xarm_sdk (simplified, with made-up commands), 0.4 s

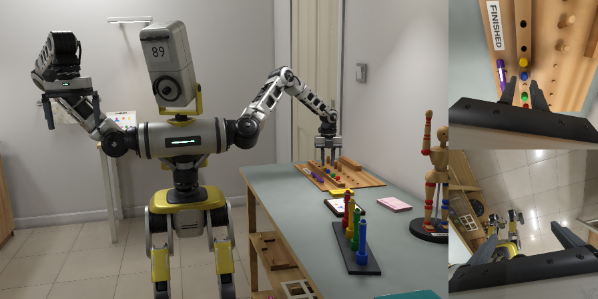R 282 -289 398, 0 0 -100, 0 -100 0, 110. L -188 623 73, 0 0 -100, 26 97 0, 29. Base. Camera 1336 -9 559, -96 11 -24, 13 99 -5
right.set_servo_cartesian([282.0, -288.8, 397.5, 180.0, -0.1, -0.1])
right.set_gripper_position(850)
left.set_servo_cartesian([-188.2, 623.1, 73.5, -179.8, -0.1, 165.0])
left.set_gripper_position(221)
base.move(0.0, 0.0, 0.0)

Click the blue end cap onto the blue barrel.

left.set_servo_cartesian([-188.0, 625.7, 45.4, -179.8, -0.1, 165.0])
base.move(-0.1, 0.0, 0.0)
